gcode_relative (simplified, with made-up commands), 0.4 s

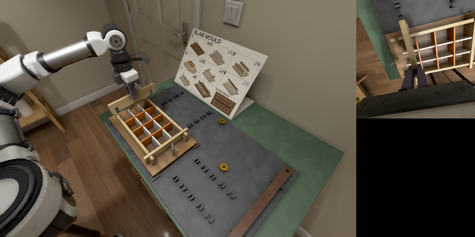R 586 283 173, -1 -1 -100, 0 -100 1, 9. Base. Camera 412 -240 596, 40 53 -74, 77 -64 -4

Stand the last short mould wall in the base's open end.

G91 G1 X0.2 Y38.4 Z-31.0 A0.0 B0.0 C0.0 S0.0
